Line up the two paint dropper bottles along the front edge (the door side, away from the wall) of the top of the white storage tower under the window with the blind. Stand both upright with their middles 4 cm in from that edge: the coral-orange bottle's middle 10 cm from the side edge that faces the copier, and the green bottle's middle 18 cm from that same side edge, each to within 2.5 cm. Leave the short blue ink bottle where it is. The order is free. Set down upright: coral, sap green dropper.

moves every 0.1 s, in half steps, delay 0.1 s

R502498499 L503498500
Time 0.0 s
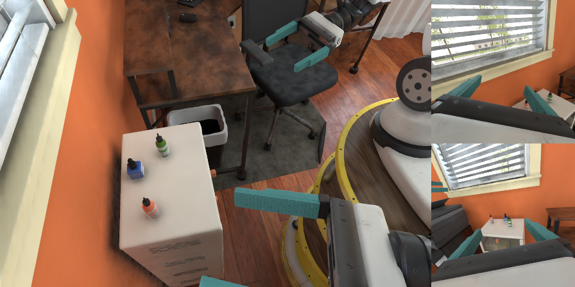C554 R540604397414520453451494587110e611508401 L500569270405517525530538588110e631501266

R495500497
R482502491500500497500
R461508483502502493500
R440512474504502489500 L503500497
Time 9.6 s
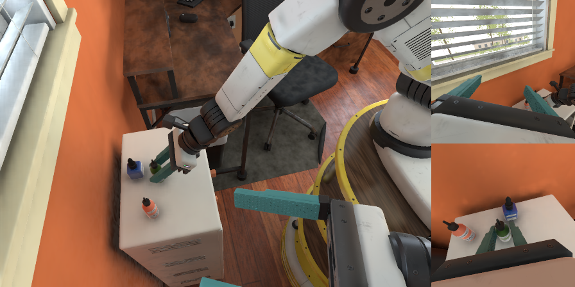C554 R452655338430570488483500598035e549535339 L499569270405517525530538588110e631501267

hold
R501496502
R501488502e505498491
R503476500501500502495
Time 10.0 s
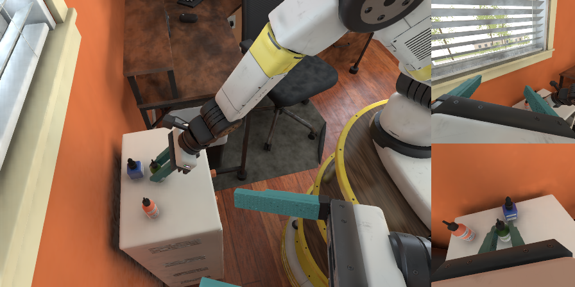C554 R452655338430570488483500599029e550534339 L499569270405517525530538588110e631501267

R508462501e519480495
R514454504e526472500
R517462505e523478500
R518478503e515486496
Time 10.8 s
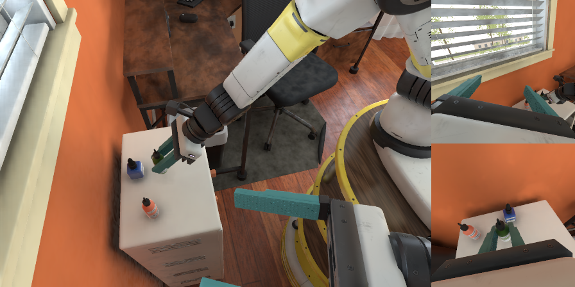C554 R456645339429570488483499598029e557528337 L499569270405517525530538588110e631501267

R513496503500498500500
R525494505498494501500
R542494510498486501500
R553494514500480500500
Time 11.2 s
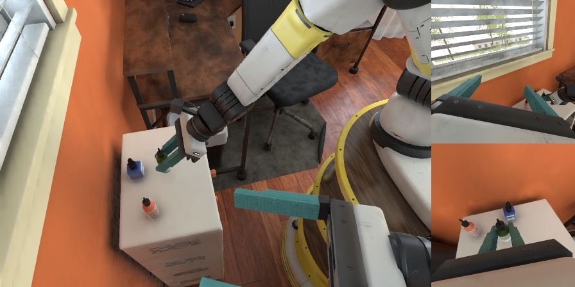C554 R461645340430569484478500597029e558525340 L500569270405517525530538588110e631501267

R564498515500474500500
R568506514499470498500
R564520512499472498500
R556534512499476498500
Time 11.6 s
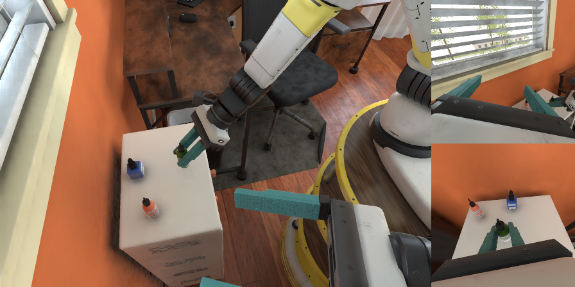C554 R473646343434570472461500592029e560522348 L500569270405517525530538588110e631501267

R536538507500486500500
R517536505
R507528502
R503518500
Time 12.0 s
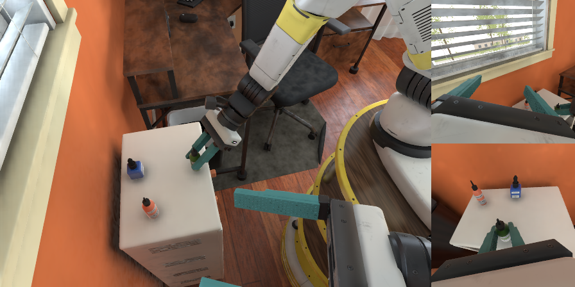C554 R479654344437570467453500588029e555526350 L499569270405517525530538588110e631501267

R502508499
hold
R503500500
hold
R503500500500498500531
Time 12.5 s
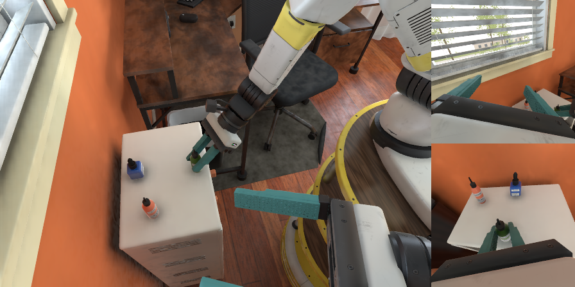C554 R479655344436570467453500588029e554527349 L500569270405517525530538588110e631501267

hold
hold
hold
hold
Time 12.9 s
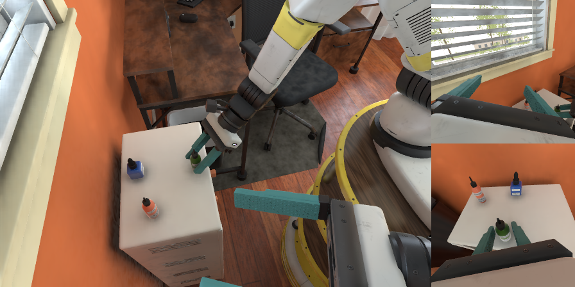C554 R479656344437570466452500588054e553528349 L499569270405517525530538588110e631501267

hold
R501496502
R501484502
R504470502
R506446501
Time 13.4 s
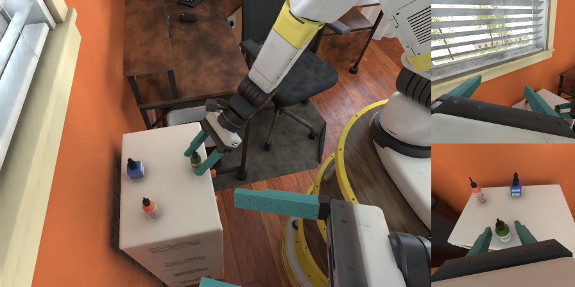C554 R479654344437570466452500588060e554527350 L499569270405517525530538588110e631501267

R505428496
R497418484500496500500
R485420469499490498509
R467442447499486498500
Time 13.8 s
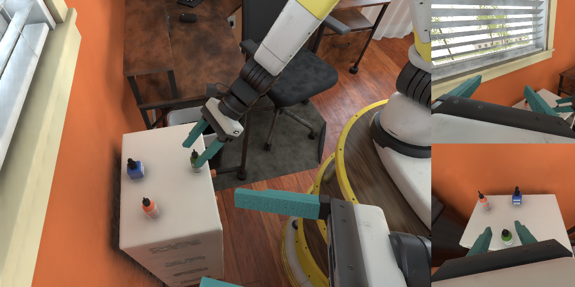C554 R479640343437570465451500587060e566517355 L500569270405517525530538588110e631501267

R456466430500482500516
R455488426500484500500
R460498435500486500500
R470502450
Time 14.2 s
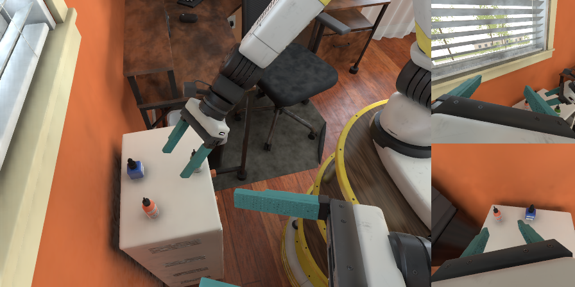C554 R469632327443570457441500580076e565518354 L499569270405517525530538588110e631501267

R482502468498496501500
R493500485
hold
hold
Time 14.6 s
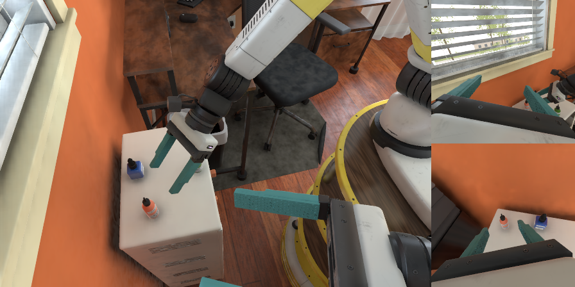C554 R465633321444570455438500578076e563519352 L499569270405517525530538588110e631501267

hold
R493510495
R486522489
R476536480
R469548474
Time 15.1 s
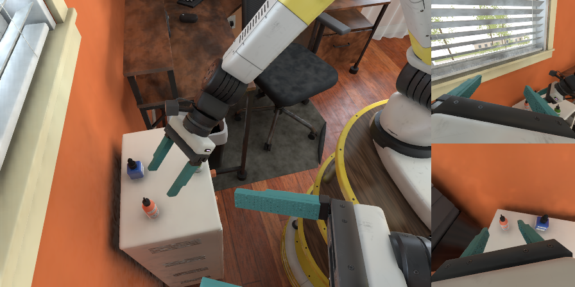C554 R464635320444570455438501579076e560521351 L500569270405517525530538588110e631501267

R464556468501500502500e450554461
R462558469e452558459
R467552472
R473544476
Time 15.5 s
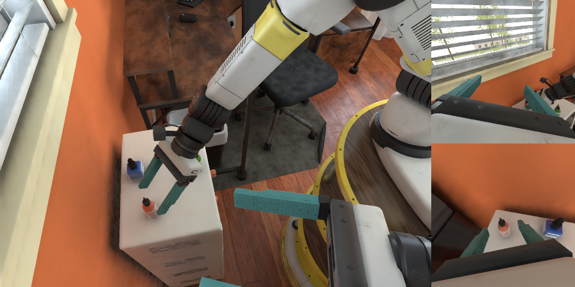C554 R455647313444570456438500578076e551532344 L499569270405517525530538588110e631501267

R481532482
R487520490
R495508497
hold
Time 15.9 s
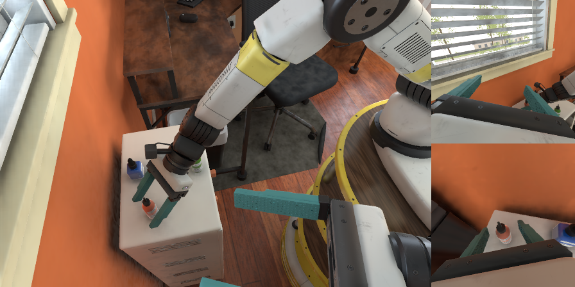C554 R450655309444570456438500578076e545539340 L500569270405517525530538588110e631501267

hold
R501498502500500500460
R501498502500500500460
R503498500500500500460
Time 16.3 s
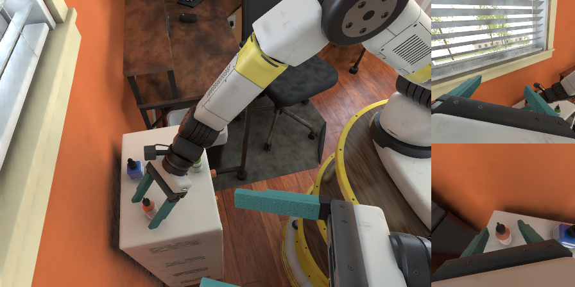C554 R450655309444570456438500578076e545540340 L500569270405517525530538588110e631501267

hold
hold
R501498502500500500466
hold
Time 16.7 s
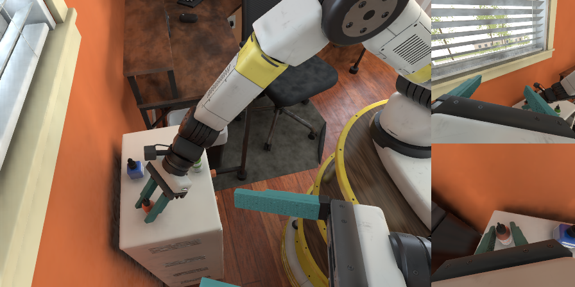C554 R450655309444570456438500578036e545540340 L500569270405517525530538588110e631501267

hold
hold
hold
hold
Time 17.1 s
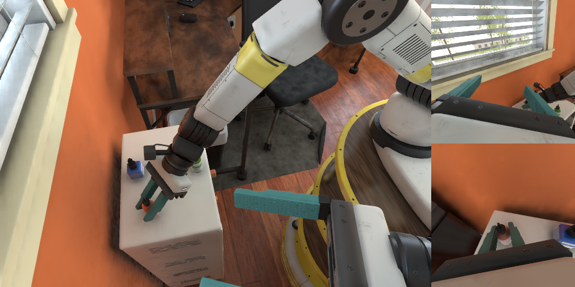C554 R450655309444570456438500578029e545540340 L499569270405517525530538588110e631501267

R504488502
R504476502500500500495
R507462502
R512454506
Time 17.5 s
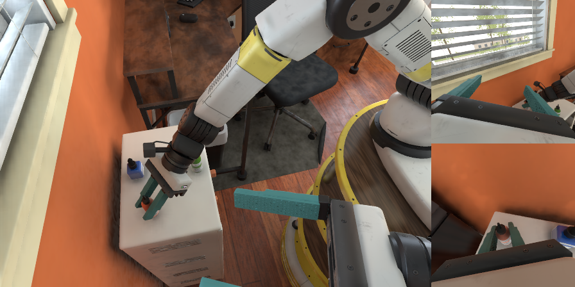C554 R451651309444570456438500578029e547536342 L499569270405517525530538588110e631501267

R518462506
R519478508
R512490506
hold
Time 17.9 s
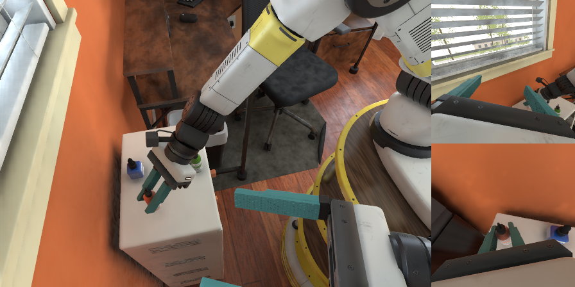C554 R454645311444570456438500578029e550532343 L500569270405517525530538588110e631501267

hold
R514498499
R530496496500504500500
R550492498500510500500
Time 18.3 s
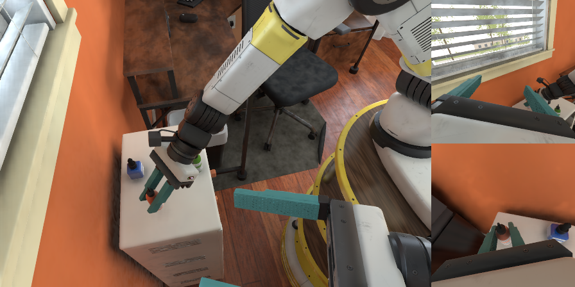C554 R457645310443570456439500579029e552530343 L499569270405517525530538588110e631501267

R568492507500514500500
R579498521500516500500
R582504534500520500500
R573516546500518500500
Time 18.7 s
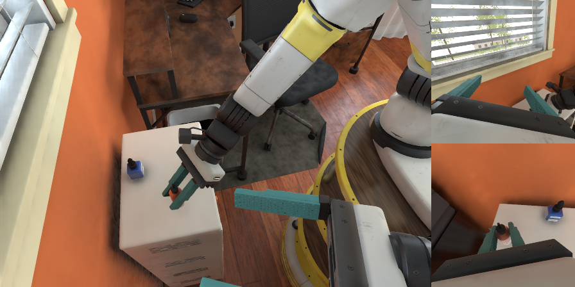C554 R470645313439570462448500585029e560524339 L500569270405517525530538588110e631501267

R557530551500514500500
R534538542500508500500
R515540529
R505532516e476528480
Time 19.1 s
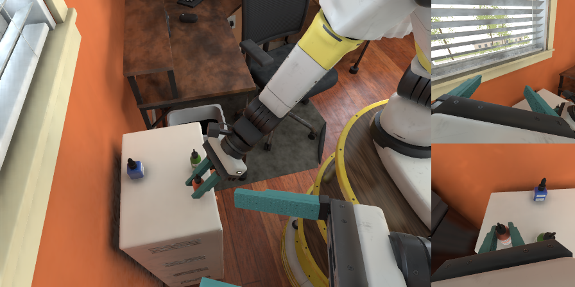C554 R481653323436570468455500589029e561525333 L499569270405517525530538588110e631501267

R502522506e485522481
R502510499e492512491
Re496504498
hold
hold
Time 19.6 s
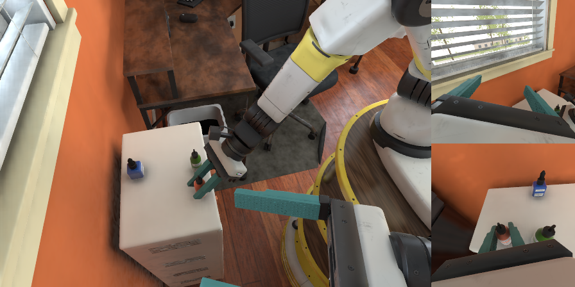C554 R481655324436570468455500589029e559528331 L500569270405517525530538588110e631501267

R501498502
hold
hold
hold
R503498500500500500521
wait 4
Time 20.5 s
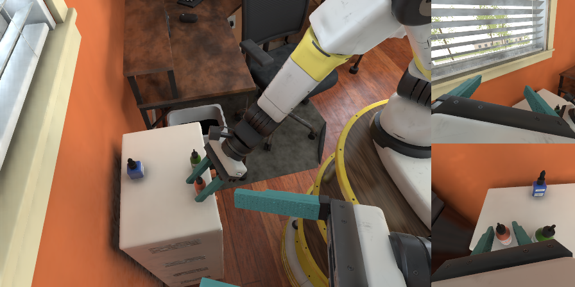C554 R481655324436570468455500589050e559528331 L500569270405517525530538588110e631501267

hold
R503494500
R507482502
R513462507
R524440514
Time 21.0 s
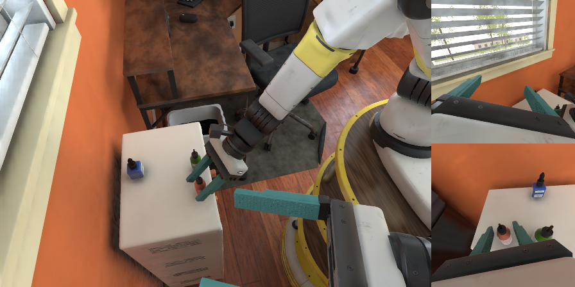C554 R482653324436570468455500589050e560526332 L499569270405517525530538588110e631501267

R534422516
R541412518
R547412523
R549420525
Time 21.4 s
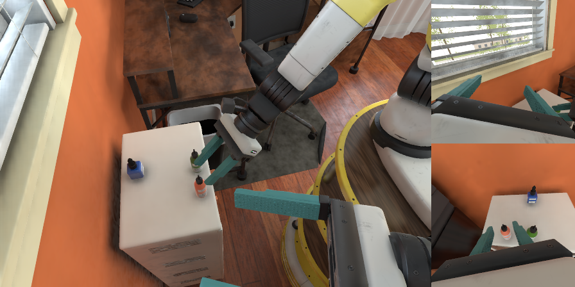C554 R489635328436570468455500589050e574513343 L500569270405517525530538588110e631501267

R546436522
R538456518
R526474513
R512490506
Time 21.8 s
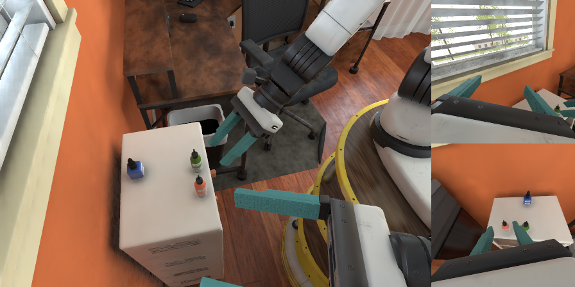C554 R498623332436570468455500589050e592504358 L500569270405517525530538588110e631501266

hold
hold
hold
hold
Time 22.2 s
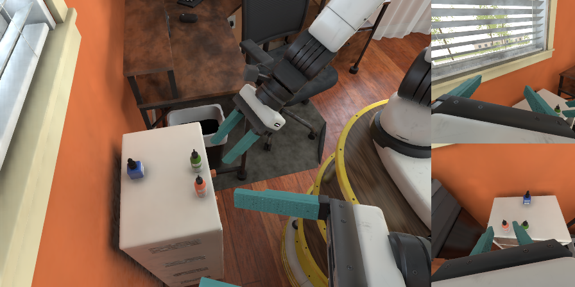C554 R499622333436570468455500589050e594503360 L499569270405517525530538588110e631501266

hold
hold
hold
hold
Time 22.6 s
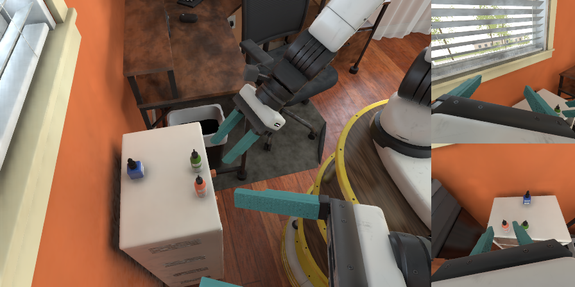C554 R499622333436570468455500589050e594503360 L499569270405517525530538588110e631501267

hold
hold
hold
hold
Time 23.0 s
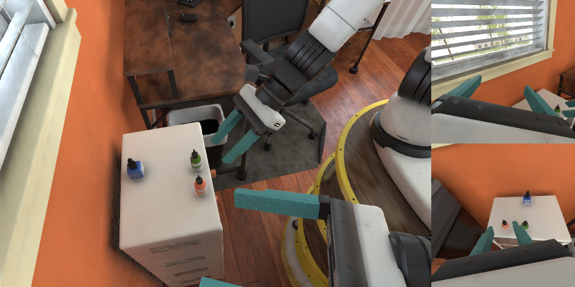C554 R499622333436570468455500589050e594503360 L500569270405517525530538588110e631501267

done
